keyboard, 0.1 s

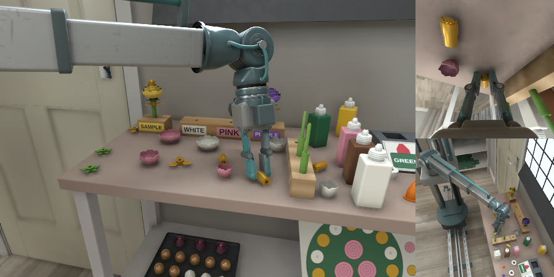R 96 258 463, 9 96 -25, 94 0 34, 17. Base. Camera 1077, -1 38 92, 100 1 0

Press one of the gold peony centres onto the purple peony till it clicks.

> a2 r11 w5 i3 e1 j1 x9
